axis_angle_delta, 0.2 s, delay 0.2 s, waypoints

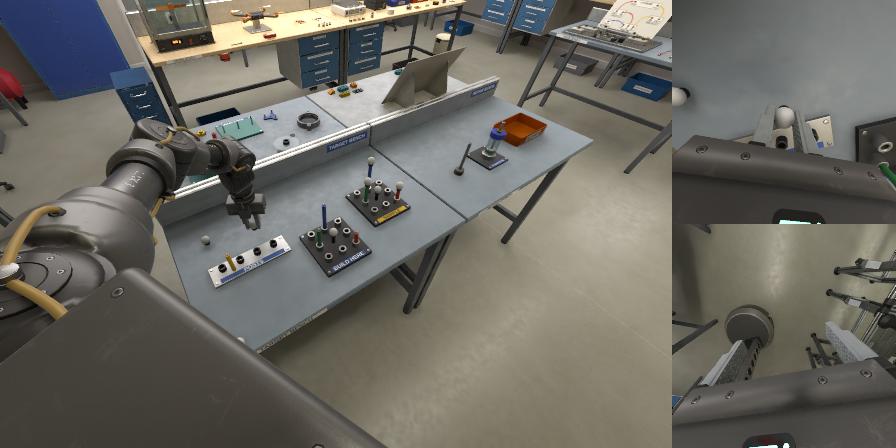R 390 -497 374, 0 0 -100, 0 -100 0, 110. L 507 606 59, 1 0 -100, 57 -82 0, 25. Base. Head 32 49. Camera 116 42 777, 56 35 -75, 52 -85 0

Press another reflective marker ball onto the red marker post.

right position: 0.0 -0.1 -0.1
left position: 3.9 -8.2 4.0; rotation: -0.43 0.89 -0.15 0.3; gripper: 0.0
base: 0.0 0.0 0.0
head: -1.0 0.0
